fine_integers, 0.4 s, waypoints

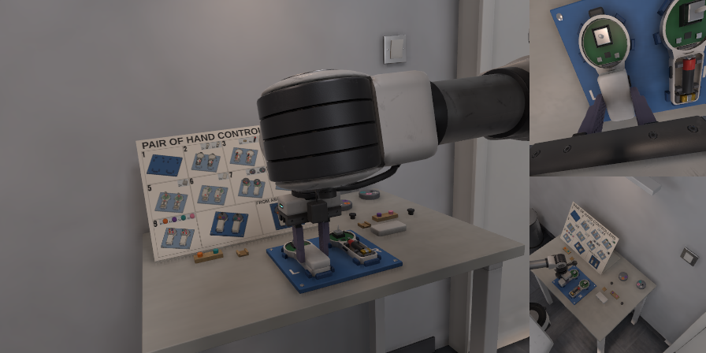R 551 230 41, -1 0 -100, 1 -100 0, 39. Base. Camera -54 492 361, 93 -28 -23, -31 -95 -9
55144,22976,4109,-31381,-121,84,3898,0,0,0

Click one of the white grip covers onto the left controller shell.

55077,23049,4109,-31371,-121,79,5398,-6,-5,1
